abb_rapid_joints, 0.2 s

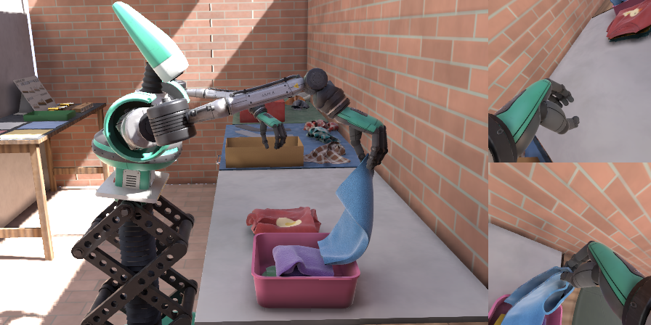R joints 127 66 -105 72 81 -63 23, 630 -491 305, 11 -4 -99, 96 -26 12, 1, tips 18 35 126, 22 52 126, 5 51 125, -13 47 122, -27 49 109. L joints 71 96 -66 114 116 -47 -31, 456 335 150, 5 -14 -99, -77 63 -13, 33, tips 15 -23 124, 21 -70 125, 4 -71 126, -13 -71 122, -28 -73 109. Torso joints 223. Base. Camera 348 -1544 600, 0 96 -27, 100 0 -2
T_ROB_R: MoveAbsJ [127.3,65.6,-105.5,72.3,81.1,-63.2,23.4], vmax, fine, tool0;
T_ROB_R: g_MoveTo 1.4;
T_ROB_R: Set_thumb [18.2,35.2,126.1];
T_ROB_R: Set_index [21.9,52.2,126.3];
T_ROB_R: Set_middle [5.5,50.9,125.5];
T_ROB_R: Set_ring [-12.6,47.0,121.7];
T_ROB_R: Set_little [-27.3,48.6,109.0];
T_ROB_L: MoveAbsJ [71.5,96.0,-66.5,113.7,116.1,-46.9,-30.6], vmax, fine, tool0;
T_ROB_L: g_MoveTo 32.5;
T_ROB_L: Set_thumb [15.1,-23.1,124.3];
T_ROB_L: Set_index [20.9,-70.4,125.3];
T_ROB_L: Set_middle [3.9,-70.9,125.6];
T_ROB_L: Set_ring [-12.6,-70.8,121.6];
T_ROB_L: Set_little [-27.8,-72.6,109.5];
Set_torso [223.4];
Set_base [0.0,0.0,0.0];

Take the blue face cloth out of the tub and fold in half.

T_ROB_R: MoveAbsJ [130.2,66.0,-102.9,73.4,80.6,-66.8,22.8], vmax, fine, tool0;
T_ROB_R: g_MoveTo 0.0;
T_ROB_R: Set_thumb [20.3,79.1,103.0];
T_ROB_R: Set_index [18.3,28.1,114.4];
T_ROB_R: Set_middle [4.6,40.0,119.5];
T_ROB_R: Set_ring [-12.4,46.8,121.2];
T_ROB_R: Set_little [-27.3,48.5,109.0];
T_ROB_L: MoveAbsJ [71.8,94.9,-65.9,112.0,117.1,-48.4,-29.3], vmax, fine, tool0;
T_ROB_L: g_MoveTo 32.8;
T_ROB_L: Set_thumb [15.1,-22.3,124.5];
T_ROB_L: Set_index [21.1,-70.8,125.3];
T_ROB_L: Set_middle [4.2,-71.0,125.6];
T_ROB_L: Set_ring [-12.5,-70.5,121.9];
T_ROB_L: Set_little [-27.7,-72.7,109.4];
Set_base [0.0,0.1,0.0];
